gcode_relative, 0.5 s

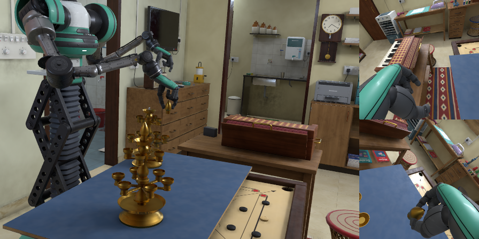R 508 -14 342, 0 1 -100, 88 48 1, 12, tips 16 28 124, 15 66 125, 7 45 63, -10 43 56, -22 42 51. L 279 461 461, 16 -33 -93, -91 -42 0, 28, tips 15 -17 124, 15 -76 126, 7 -43 74, -10 -40 66, -22 -39 60. Base. Camera 1073 -1378 581, -34 92 -20, 93 36 6

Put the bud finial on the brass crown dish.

T1 G91 G1 X-85.5 Y68.2 Z8.5 A-0.1 B0.1 C17.8 S0.0
T2 G91 G1 X0.0 Y0.0 Z0.0 A0.0 B0.0 C0.0 S28.8
